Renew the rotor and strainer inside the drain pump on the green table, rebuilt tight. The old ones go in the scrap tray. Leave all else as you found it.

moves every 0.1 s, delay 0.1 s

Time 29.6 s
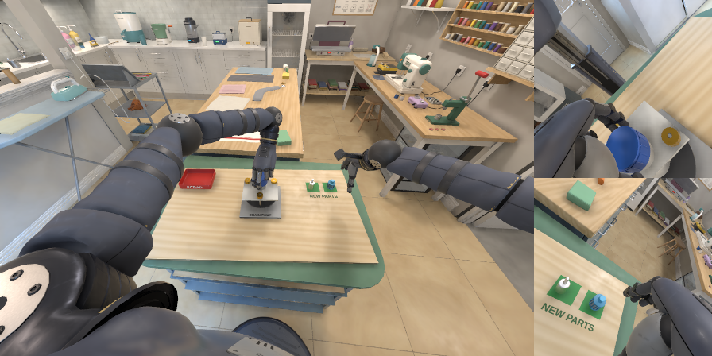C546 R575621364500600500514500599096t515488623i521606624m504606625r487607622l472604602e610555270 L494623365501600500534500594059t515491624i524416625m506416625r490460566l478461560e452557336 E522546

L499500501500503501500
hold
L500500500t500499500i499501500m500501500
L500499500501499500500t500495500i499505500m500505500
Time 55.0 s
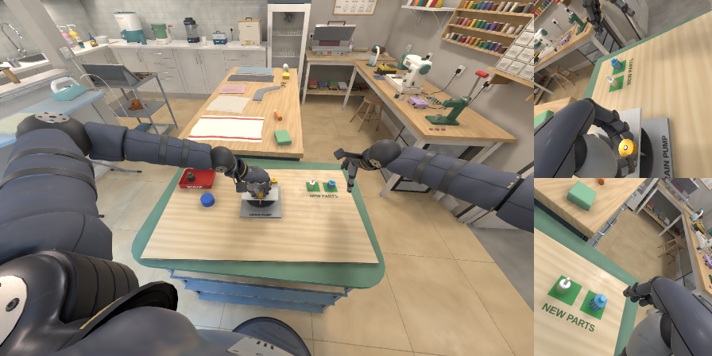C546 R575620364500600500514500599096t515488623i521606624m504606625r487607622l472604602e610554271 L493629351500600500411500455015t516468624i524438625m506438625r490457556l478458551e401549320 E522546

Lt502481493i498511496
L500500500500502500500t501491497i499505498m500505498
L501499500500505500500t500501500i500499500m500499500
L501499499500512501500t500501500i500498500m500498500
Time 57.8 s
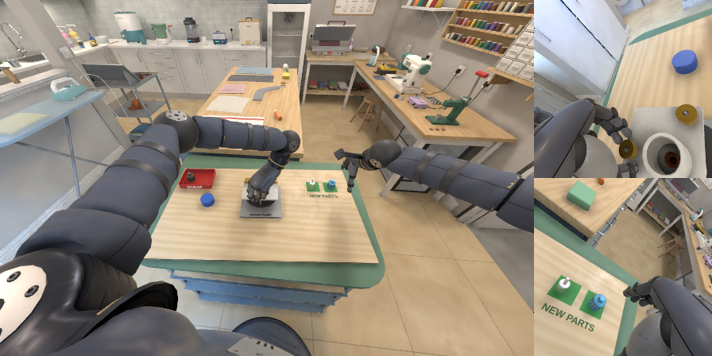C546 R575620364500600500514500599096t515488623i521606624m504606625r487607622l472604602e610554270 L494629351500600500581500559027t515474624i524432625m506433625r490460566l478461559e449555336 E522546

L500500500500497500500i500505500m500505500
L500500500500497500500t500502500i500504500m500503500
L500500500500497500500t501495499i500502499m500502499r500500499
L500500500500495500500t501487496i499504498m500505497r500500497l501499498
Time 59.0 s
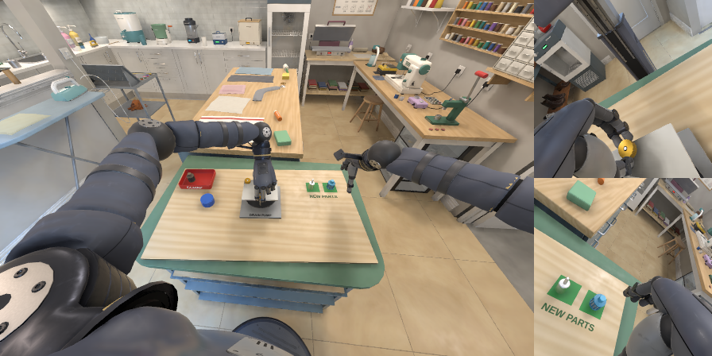C546 R575621364500600500514500599096t515488623i521606624m504606625r487607622l472604602e610555271 L493630351499600501471499596015t512469623i524438624m506439624r490460559l479460554e429559333 E522546

L497500500500446499500l500499498
L498499499500446499500
L498500499500446499500i498510497r499499499l500499498e456492479
L498500499500448499500
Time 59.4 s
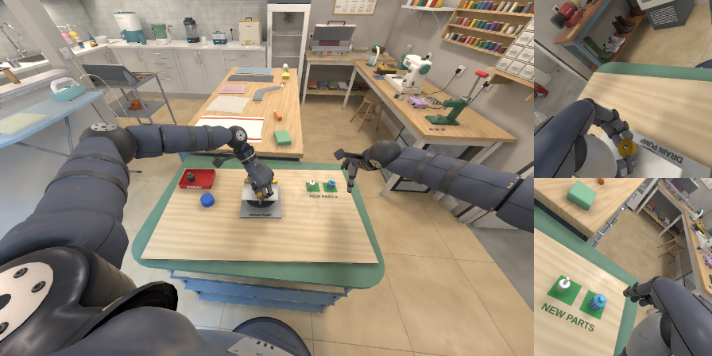C546 R575621364500600500514500599096t515488623i521606624m504606625r487607622l472604602e610555270 L493630351499600500410499544015t513468623i524437624m506438624r490459557l478459552e410558326 E522546

Re501500500 L498499498500456499500e475482485
L499500498501466500500t505482493i498512496r500499499
R500500500 L499500498501470500500
L499500498500471500500
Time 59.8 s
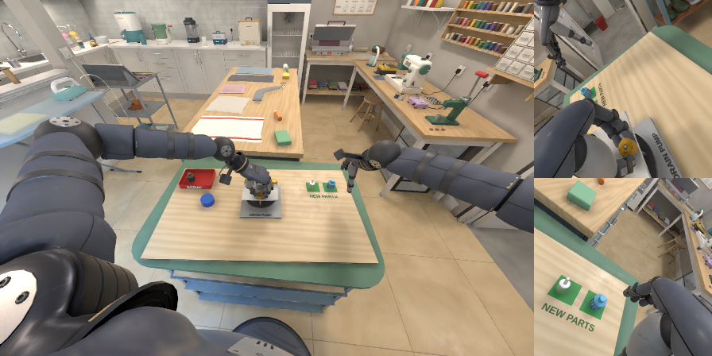C546 R575621364500600500514500599096t515488623i521606624m504606625r487607622l472604602e610555270 L493630351499600500401499488015t514467623i524437625m506438624r490458556l478458551e402550321 E522546

L499500498500473500500e495496496
L500500497500475500500e494509496
R500499499 L500499498500484500500
L500499498501494500500
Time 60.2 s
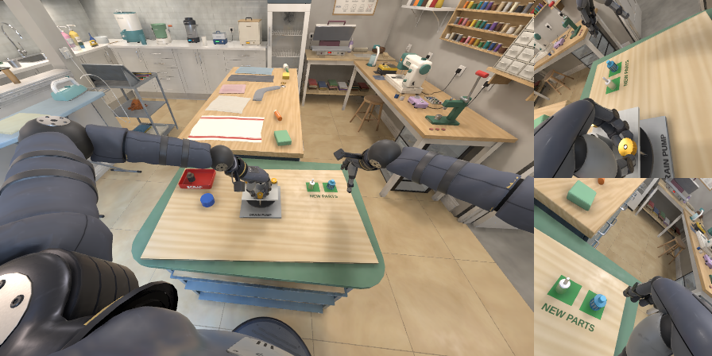C546 R575621364500600500514500599096t515488623i521606624m504606625r487607622l472604602e610555270 L493630351500600499411500455015t515468623i524437625m506438624r490457556l478458551e401551319 E522546

L501500498
hold
Lt504485495i498510497m500507498
L500499498500504500500t501494498i499504499m500503499
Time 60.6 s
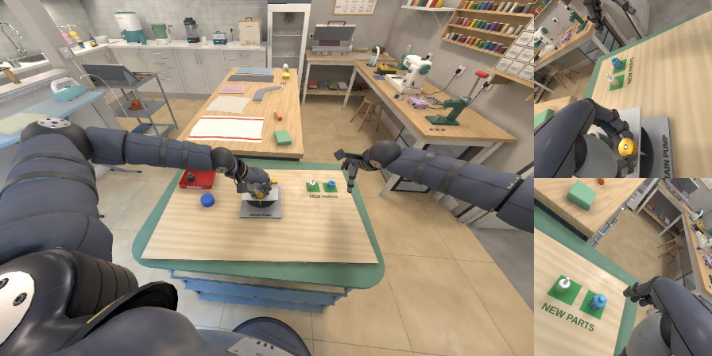C546 R575621364500600500514500599096t515488623i521606624m504606625r487607622l472604602e611555270 L493630351500600500411500454015t515468623i524437625m506439624r490457556l478458551e400551319 E522546

L501498499500508500500t500501500i500499500m500499500
L501498499500515500500t500502500i500498500m500498500
L500497499500523501500t500503500i500497500m500497500
L500496499500527500500t500502500e504507503
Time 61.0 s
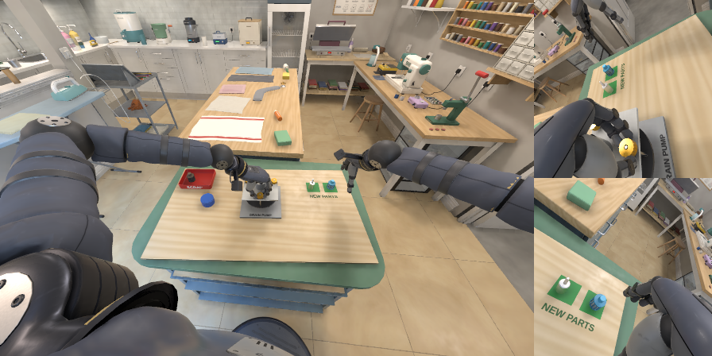C546 R575621364500600500514500599096t515488623i521606624m504606625r487607622l472604602e611555270 L493629351499600500403499474020t515470623i524434625m506436625r490457556l478458551e402550320 E522546

L501496499500529500500m500499499
L500498500500534500500t500502500m500498500r500501502l500501502
L500498500500539499500l501502502
L501499499500544499500
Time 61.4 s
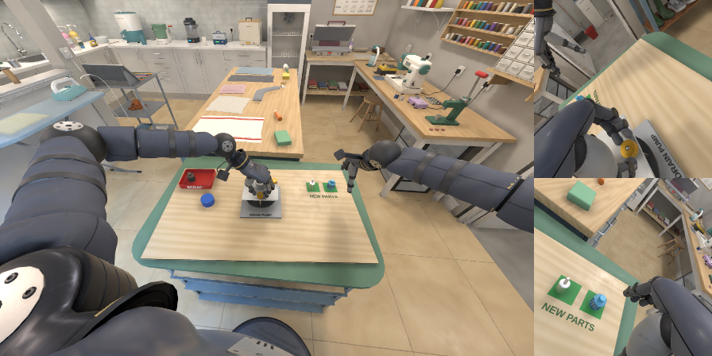C546 R575621364500600500514500599096t515488623i521606624m504606625r487607622l472604602e611555270 L493628351499600500401499517024t515472623i524433625m506434624r490458557l478459551e404554322 E522546

L501500499500548500500t500501501i500499500m500499501r500500503l501501504e533508518
L501498499500551500500t500501501m500498501r500501503l500501503
L501495499501551500500t500501501i499499500e542501518
L500496498501551501500r500500502l500500502e544498516
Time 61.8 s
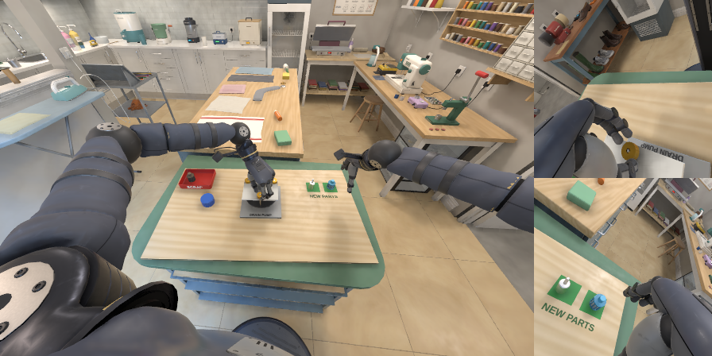C546 R575621364500600500514500599096t515488623i521606624m504606625r487607622l472604602e611554270 L494627351501600500438501578027t515474624i524432625m506432625r490459560l478461555e417559329 E522546

L499497499501551501500r500500502e543498513
L499500500500551501500
L499501501500551501500t501501500r500500502l500500502e539497507
L499502501501551501500r500500502
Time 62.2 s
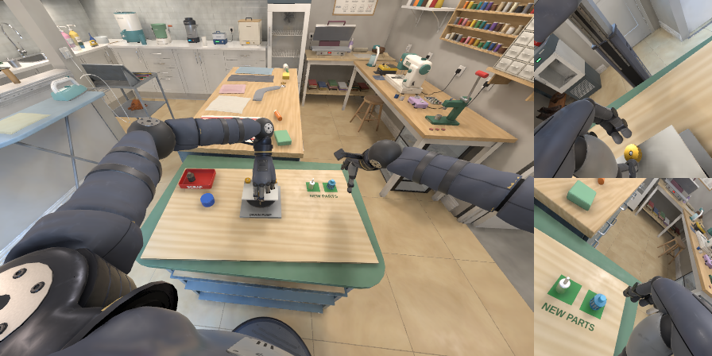C546 R575621364500600500514500599096t515488623i521606624m504606625r487607622l472604602e610555270 L494626350501600499510501600027t514474624i523432625m506432625r490459563l478460557e435559334 E522546

L499505501502551501500r500500502
L499508501501545501500r500500502l501500501e519496501
L500508501501536501500l501500501e515496501
L500505501501522500500r500501501e509497501
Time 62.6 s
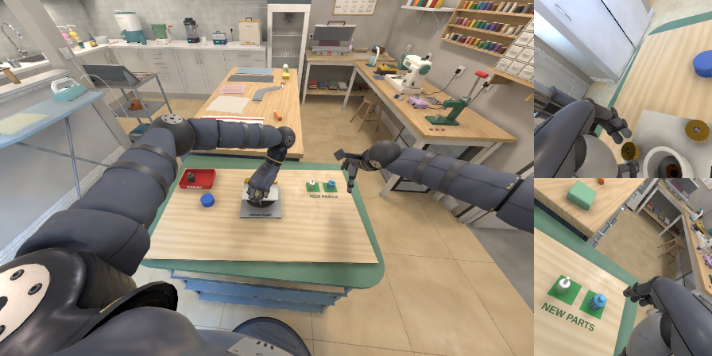C546 R575621364500600500514500599096t515488623i521606624m504606625r487607622l472604602e610554271 L493629351500600500572500569028t515475624i523432625m506432625r490459565l478461559e446557336 E522546

L500502501500509500500l500500501
hold
hold
L501499500500498500500t500499500m500502500
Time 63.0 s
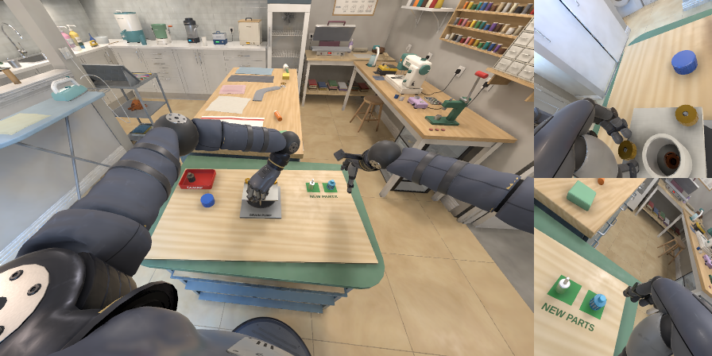C546 R575621364500600500514500599096t515488623i521606624m504606625r487607622l472604602e610555270 L493630351500600500581500559028t515475624i523432625m506432625r490460566l478461560e449557336 E522546

L501499500500497500500t500496500i500504500m500505500
L501499500500497500500
L500500500500497500500t500496500m500505500
L500500500500497500500t500496500i500504500
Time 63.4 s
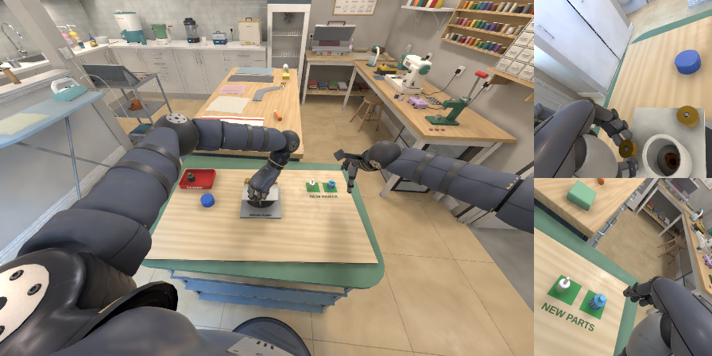C546 R575621364500600500514500599096t515488623i521606624m504606625r487607622l472604602e610555270 L494630351500600500579500562021t515472624i523435625m506436625r490460566l478461560e449557336 E522546

L500500500500495500500
L499500500500485500500t500493498i500502499m500504498r500500499l501500499
L499500500500473500500t501486495i499505498m500508496r500500497l501500497
L500500500500460500500t503480493i499508497m499510495e485506499
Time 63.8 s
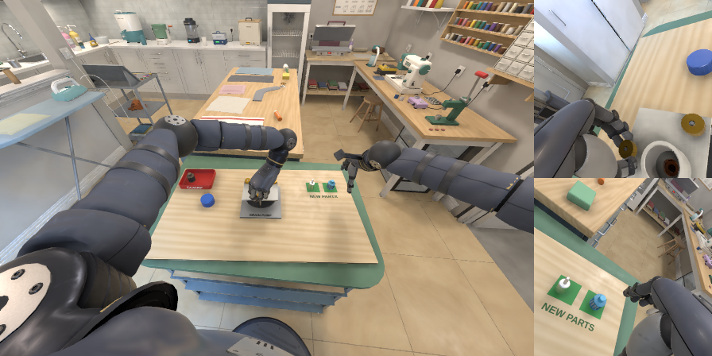C546 R575621364500600500514500599096t515488623i521606624m504606625r487607622l472604602e610555270 L494630351500600500562500578017t514470624i524437625m506438625r490460565l479461559e447559336 E522546

L499500500500451500500t503478492i498509497m499510495r500500497
L499499500500447500500t503478492m499511495r500500497l500500498e468503496
R499499500 L498499499500446499500t503478492i498511497m500512496l501500498
L498499499501447499500r500500497l501499498
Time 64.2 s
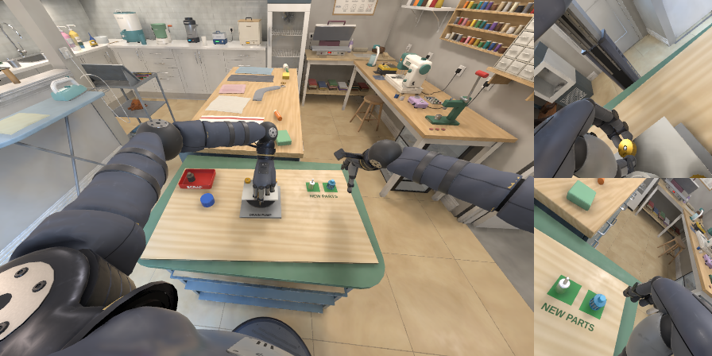C546 R575621364500600500514500599096t515488623i521606624m504606625r487607622l472604602e610554270 L494630351499600500500500600015t514468623i523438624m506439624r490460561l479461556e438560335 E522546

R499500500 L499499500500447499500t504477492i499510497r500500497l500499498e453499487
L499500500500446499500
L498499499500446500500t504479493i499509497m500511495r500499498l500500498e455494482
L498499499500447500500t503481493i498508497m500510495r500499498l500499498
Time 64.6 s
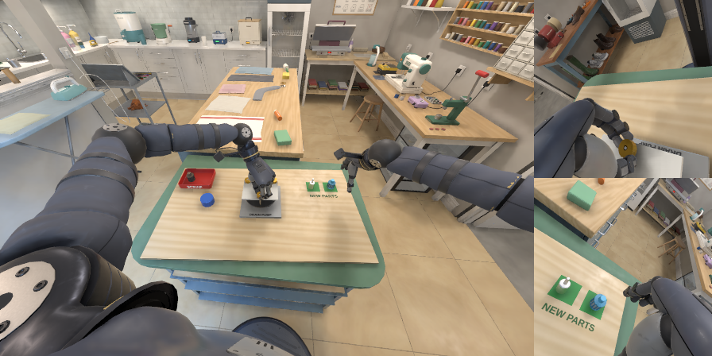C546 R575620364500600500514500599096t515488623i521606624m504606625r487607622l472604602e610554271 L494629351499600500421499561015t515468624i524438625m506438625r490460558l479460553e414559328 E522546

L499500499501449499500t503484495i498507498m500509496e463487480
L499500499501457499500t503486496m499509496r499499499
Re500500501 L499499499500466499500t502484495l500499499e485484490
L499500499500470500500i499509497m499510496r500498499
